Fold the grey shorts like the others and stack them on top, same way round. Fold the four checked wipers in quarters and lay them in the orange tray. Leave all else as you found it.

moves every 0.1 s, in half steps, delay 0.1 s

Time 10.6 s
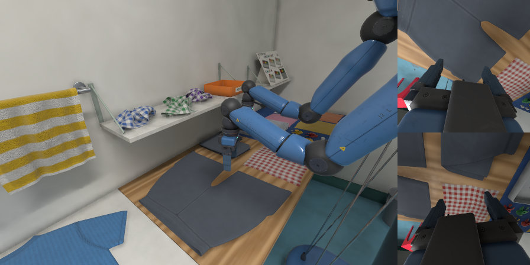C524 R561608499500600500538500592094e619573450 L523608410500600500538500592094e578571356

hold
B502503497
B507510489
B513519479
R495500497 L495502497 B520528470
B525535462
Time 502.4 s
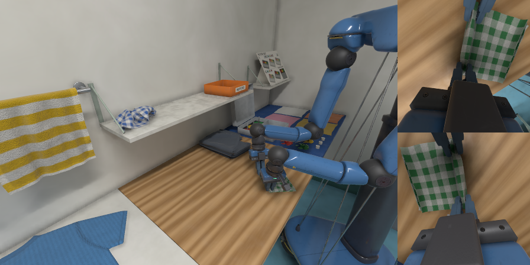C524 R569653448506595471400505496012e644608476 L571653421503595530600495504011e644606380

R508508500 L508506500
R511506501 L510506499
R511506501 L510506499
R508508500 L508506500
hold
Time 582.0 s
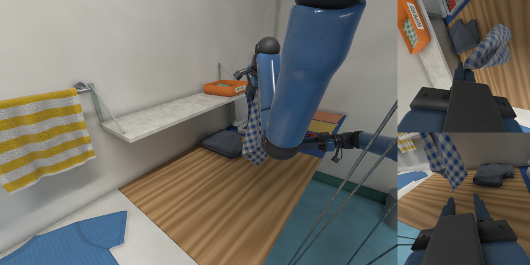C524 R611611447408520532533500594045e651566357 L549548451492579561511562422006e550561362

R500500500
hold
hold
hold
hold
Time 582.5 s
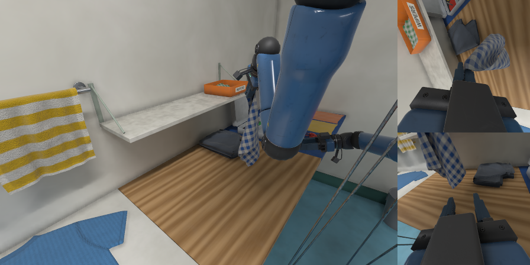C524 R611611447408520532533500594045e651566357 L549548451492579561511562422006e550561362

hold
hold
hold
hold
hold
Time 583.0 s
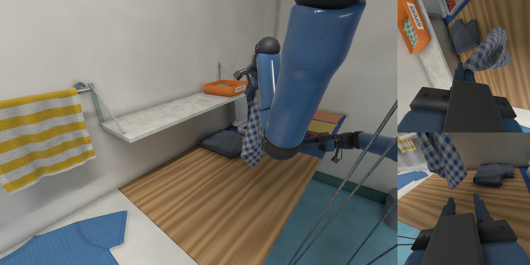C524 R611611447408520532533500594045e651566357 L549548452492579561511562422006e550561362

hold
hold
hold
hold
hold
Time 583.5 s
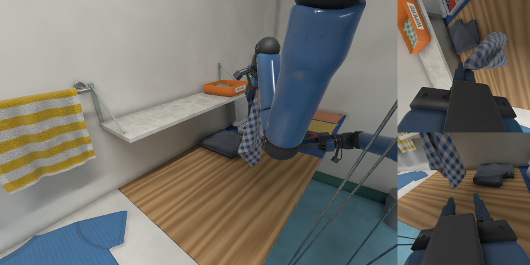C524 R611611447408520532533500594045e651566357 L549548452492579561511562422006e550561362

hold
hold
hold
hold
hold
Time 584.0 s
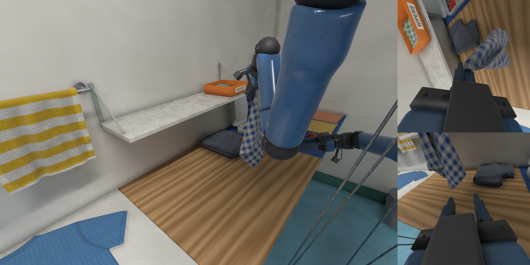C524 R611611447408520532533500594045e651566357 L549548452492579561511562422006e550561362

hold
hold
hold
hold
hold
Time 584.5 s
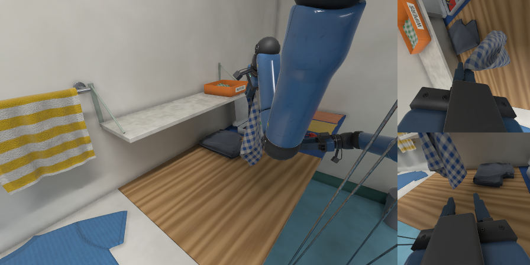C524 R611611447408520532533500594045e651566357 L549548452492579561511562422006e550561362

hold
hold
hold
hold
hold
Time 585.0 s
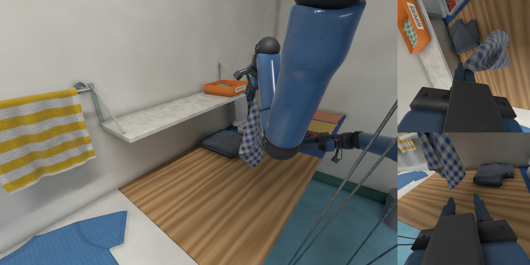C524 R611611447408520532533500594045e651566357 L549548452492579561511562422006e550561362

hold
hold
hold
hold
hold
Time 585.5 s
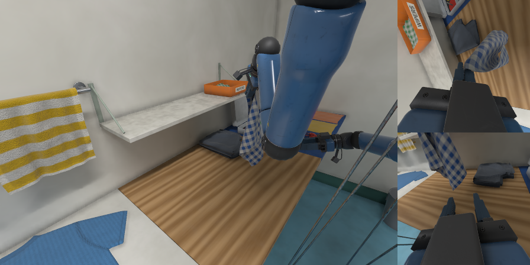C524 R611611447408520532533500594045e651566357 L549548452492579561511562422006e550561362

hold
hold
hold
hold
hold
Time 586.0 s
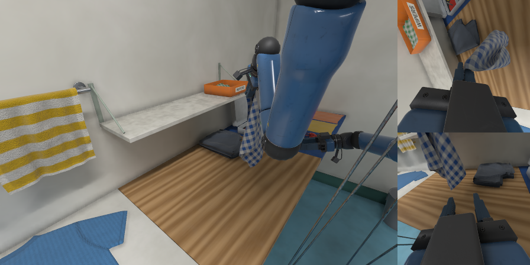C524 R611611447408520532533500594045e651566357 L549548452492579561511562422006e550561362

hold
hold
hold
hold
hold
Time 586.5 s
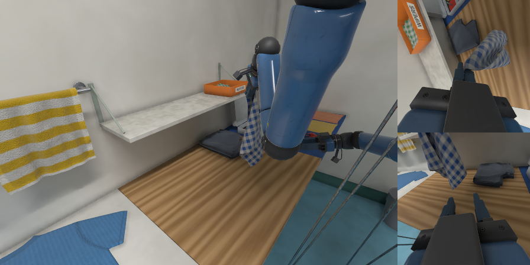C524 R611611447408520532533500594045e651566357 L549548452492579561511562422006e550561362

hold
hold
hold
hold
hold
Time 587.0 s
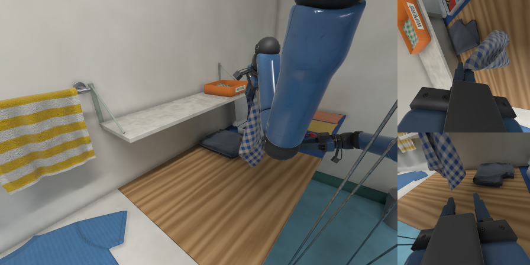C524 R611611447408520532533500594045e651566357 L549548452492579561511562422006e550561362

hold
hold
hold
hold
hold
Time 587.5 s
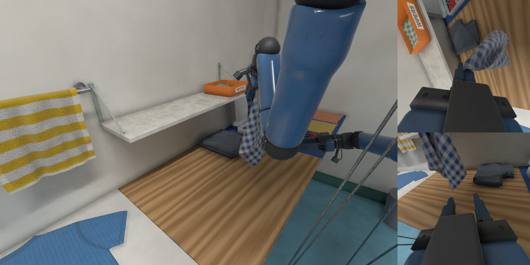C524 R611611447408520532533500594045e651566357 L549548452492579561511562422006e550561362

hold
hold
hold
hold
hold
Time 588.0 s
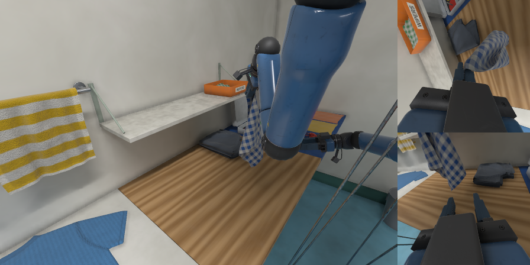C524 R611611447408520532533500594045e651566357 L549548452492579561511562422006e550561362

hold
hold
hold
hold
hold
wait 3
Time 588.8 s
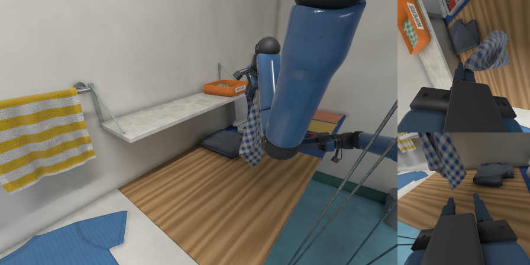C524 R611611447408520532533500594045e651566357 L549548452492579561511562422006e550561362

hold
hold
hold
hold
hold
